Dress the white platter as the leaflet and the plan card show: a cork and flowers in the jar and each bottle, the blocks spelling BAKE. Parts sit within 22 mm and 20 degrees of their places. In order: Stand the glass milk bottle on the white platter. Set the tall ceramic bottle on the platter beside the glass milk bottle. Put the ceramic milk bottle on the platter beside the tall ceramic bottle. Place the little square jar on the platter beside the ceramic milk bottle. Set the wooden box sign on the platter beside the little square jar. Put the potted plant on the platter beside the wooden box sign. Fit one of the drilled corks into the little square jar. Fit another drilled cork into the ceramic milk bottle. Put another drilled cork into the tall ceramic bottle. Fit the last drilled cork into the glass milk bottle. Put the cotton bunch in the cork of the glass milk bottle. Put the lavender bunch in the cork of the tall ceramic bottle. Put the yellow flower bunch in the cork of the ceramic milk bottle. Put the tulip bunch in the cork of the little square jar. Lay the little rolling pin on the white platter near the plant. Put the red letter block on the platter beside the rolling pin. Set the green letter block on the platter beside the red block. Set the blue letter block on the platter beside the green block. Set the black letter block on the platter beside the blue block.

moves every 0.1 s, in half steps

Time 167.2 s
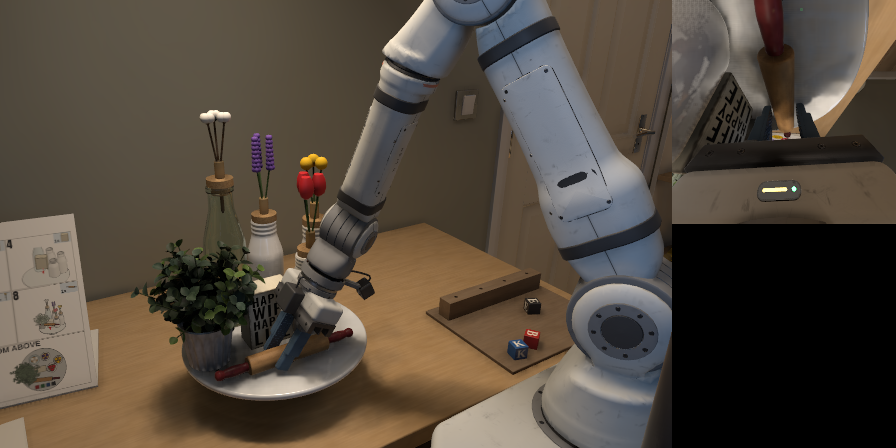C521 R477620417451586485551514415034e542487404

R508476503
R516454506
R526440508502504495500
R532438507502510490500
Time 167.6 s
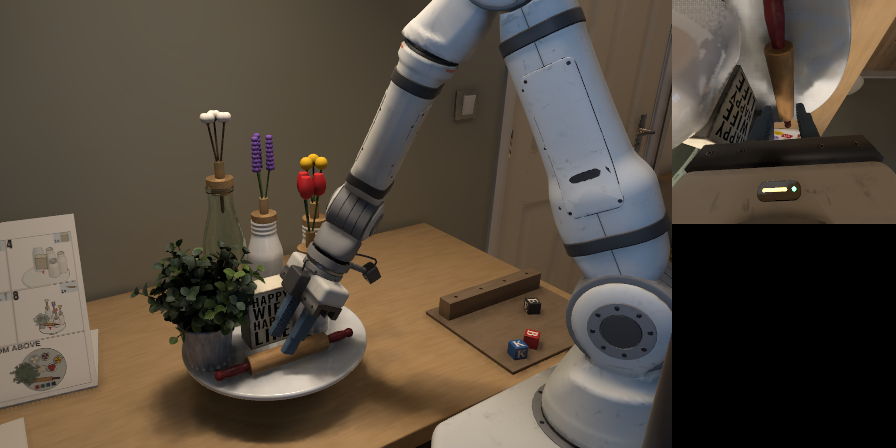C521 R480612418452587486550514415034e550482400

R544438509502514486500
R557442513501514484500
R577450519502518481500
R595462524503520477500
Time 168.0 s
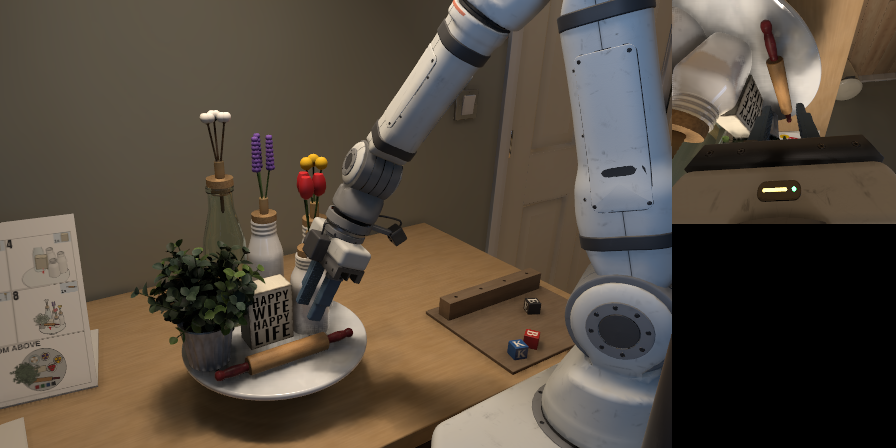C521 R492599421461592492542510410034e566476390

R605476531500522476500
R609486540500522476500
R606492548500524476500
R605494551499524474500
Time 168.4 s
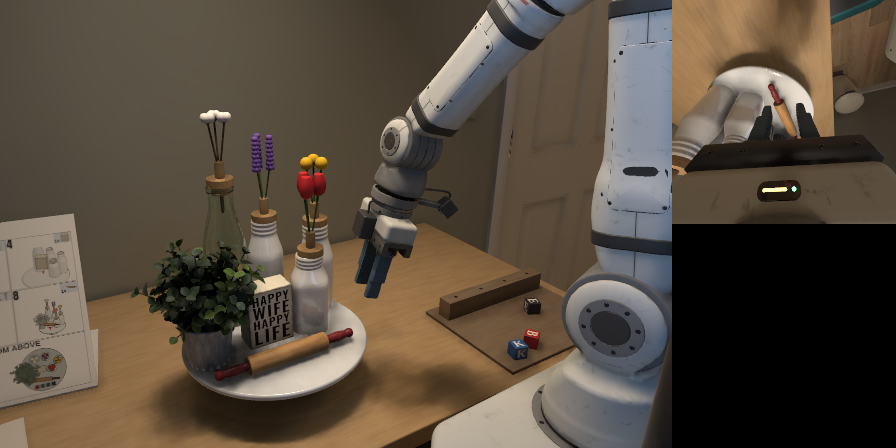C521 R515595429476597497527504404034e577474384

R603496556496524473500
R600496559496524473500
R600502559495526474500
R601508557495526474500
